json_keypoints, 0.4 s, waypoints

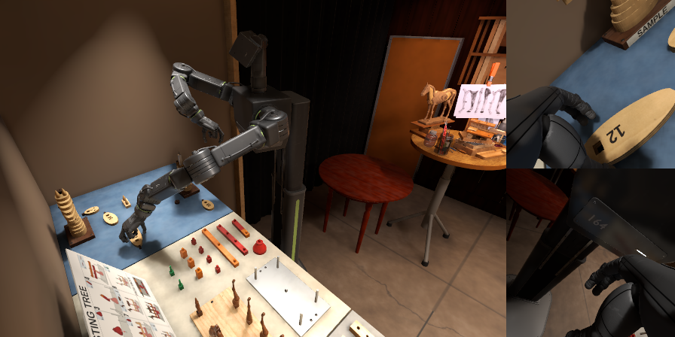R 258 -56 303, 0 0 -100, -93 36 0, 52, tips 13 7 105, 20 71 105, 6 71 106, -8 34 55, -18 33 50. L 646 137 33, 1 -7 -100, -97 -26 1, 57, tips 13 -4 104, 20 -74 105, 5 -74 105, -8 -34 55, -18 -33 50. Base. Camera 456 1027 789, -29 -81 -51, -94 35 -2
{"right": {"points": [257.8, -55.5, 423.3, 291.1, -68.5, 303.3, 224.1, -42.8, 303.4], "thumb": [12.8, 7.0, 104.6], "index": [19.7, 71.4, 105.4], "middle": [5.6, 71.5, 105.7], "ring": [-8.1, 33.9, 55.1], "little": [-18.1, 33.0, 50.0]}, "left": {"points": [644.5, 145.5, 152.8, 608.3, 126.8, 33.5, 683.0, 146.5, 32.7], "thumb": [12.6, -4.3, 104.5], "index": [20.0, -74.1, 105.5], "middle": [5.1, -74.1, 105.1], "ring": [-8.2, -33.9, 55.1], "little": [-18.0, -33.0, 49.9]}, "base": [0.0, 0.0, 0.000]}

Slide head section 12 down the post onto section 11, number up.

{"right": {"points": [257.8, -55.3, 423.4, 291.0, -68.4, 303.3, 224.0, -42.6, 303.4], "thumb": [13.0, 7.3, 104.6], "index": [19.7, 71.5, 105.4], "ring": [-8.1, 33.9, 55.2], "little": [-18.0, 33.1, 50.1]}, "left": {"points": [643.6, 145.5, 148.9, 608.2, 126.8, 29.4, 682.8, 147.0, 29.1], "thumb": [12.7, -4.8, 104.5], "index": [20.0, -73.8, 105.5], "middle": [5.1, -73.8, 105.2], "ring": [-8.2, -33.9, 55.2], "little": [-17.9, -33.0, 50.0]}}
